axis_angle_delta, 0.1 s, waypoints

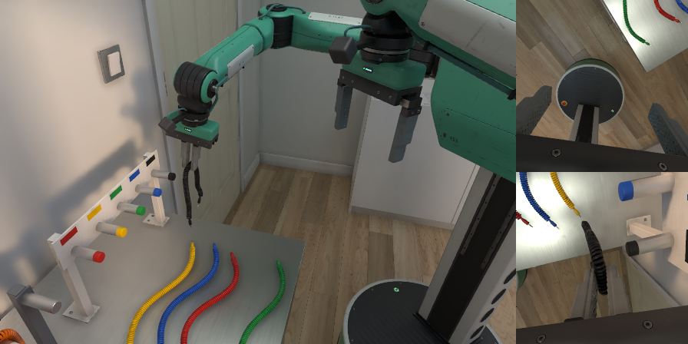R 680 -375 223, 12 -13 -98, 69 -70 17, 12. L 501 -10 421, 0 0 -100, 0 -100 0, 110. Camera 880 325 663, -41 -73 -55, -88 48 1

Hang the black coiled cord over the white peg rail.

right position: 1.7 -1.0 0.0; rotation: 0.88 -0.09 -0.47 0.7; gripper: 0.0
left position: 0.0 0.0 0.0; rotation: -0.70 -0.71 -0.02 0.1
